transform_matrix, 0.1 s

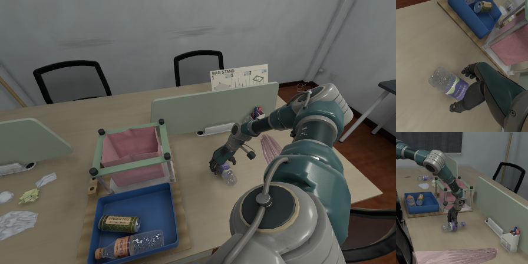R 301 -505 801, -9 -19 -98, 47 86 -21, 89, tips 15 -5 124, 21 99 125, 4 99 125, -13 100 122, -27 96 107. Base. Head -50 45. Camera 104 -69 1514, 45 -54 -71, -76 -64 0
matrix: -0.879 0.468 -0.094 0.301 0.477 0.859 -0.185 -0.505 -0.006 -0.208 -0.978 0.801; gripper: 0.089; thumb: 0.015 -0.005 0.124; index: 0.021 0.099 0.125; middle: 0.004 0.099 0.125; ring: -0.013 0.100 0.122; little: -0.027 0.096 0.107
base: 0.000 0.000 0.000
head: -0.870 0.785

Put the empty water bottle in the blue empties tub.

matrix: -0.879 0.467 -0.093 0.300 0.477 0.859 -0.186 -0.505 -0.007 -0.208 -0.978 0.785; little: -0.028 0.099 0.105
head: -0.869 0.786
